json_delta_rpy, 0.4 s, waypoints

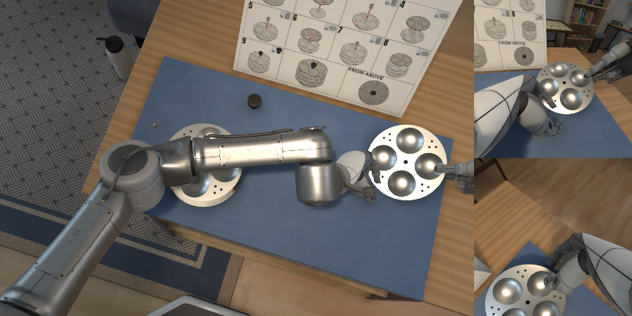R 704 -406 57, 12 64 -76, 20 -77 -61, 23, tips 15 31 134, 25 70 135, 7 70 135, -11 43 71. L 626 -269 32, -15 -63 -76, -98 0 20, 20, tips 14 -24 134, 17 -74 135, 7 -47 80, -11 -44 71. Base. Camera 314 -44 1039, 27 8 -96, 30 -95 0

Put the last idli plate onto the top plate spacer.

{"right": {"position": {"x": 0.3, "y": 8.2, "z": -2.5}, "rotation": {"roll": 0.1, "pitch": 0.0, "yaw": 0.0}, "thumb": {"thumb_x": -0.5, "thumb_y": 0.0, "thumb_z": -0.1}, "middle": {"middle_x": 0.0, "middle_y": -0.4, "middle_z": -0.6}, "ring": {"ring_x": 0.0, "ring_y": 0.0, "ring_z": 0.5}}, "left": {"position": {"x": -0.4, "y": -0.6, "z": -2.0}, "rotation": {"roll": 0.1, "pitch": 0.3, "yaw": 0.0}, "grip": 0.22, "thumb": {"thumb_x": -0.4, "thumb_y": 0.0, "thumb_z": 0.0}, "index": {"index_x": -1.1, "index_y": -6.6, "index_z": 0.7}, "middle": {"middle_x": -0.1, "middle_y": 0.0, "middle_z": -0.2}, "ring": {"ring_x": 0.0, "ring_y": 0.0, "ring_z": 0.1}}}
